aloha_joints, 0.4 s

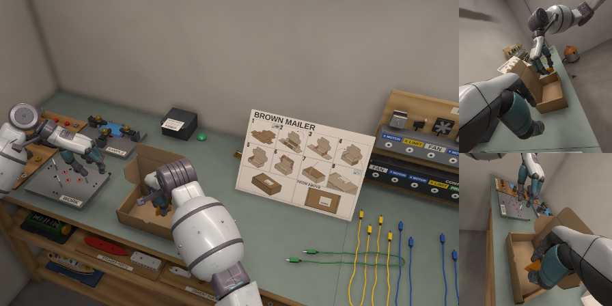R joints 84 31 -57 95 65 -71 1, 781 -9 130, 0 -1 -100, 62 79 -1, 19, tips 22 36 153, 30 77 154, 6 76 155. L joints 66 29 -9 83 78 -93 -50, 801 254 157, 8 -23 -97, -33 91 -25, 24, tips 21 -27 153, 22 -89 154, 8 -54 93. Torso joints 472. Base. Camera 195 -451 1009, 69 26 -68, 38 -92 3
[1.158, 0.499, -0.159, 1.445, 1.353, -1.623, -0.878, 0.20, 0.021, -0.027, 0.153, 0.022, -0.089, 0.154, 0.008, -0.054, 0.093, 1.473, 0.538, -0.989, 1.658, 1.126, -1.238, 0.015, 0.16, 0.022, 0.036, 0.153, 0.030, 0.077, 0.154, 0.006, 0.076, 0.155, 0.472, 0.000, 0.000, 0.000]

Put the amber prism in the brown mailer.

[1.158, 0.498, -0.160, 1.443, 1.353, -1.623, -0.879, 0.20, 0.022, -0.027, 0.153, 0.022, -0.089, 0.154, 0.009, -0.054, 0.093, 1.469, 0.517, -0.992, 1.599, 1.127, -1.215, -0.024, 0.03, 0.021, 0.046, 0.150, 0.030, 0.072, 0.152, 0.007, 0.070, 0.153, 0.472, 0.000, 0.000, 0.000]
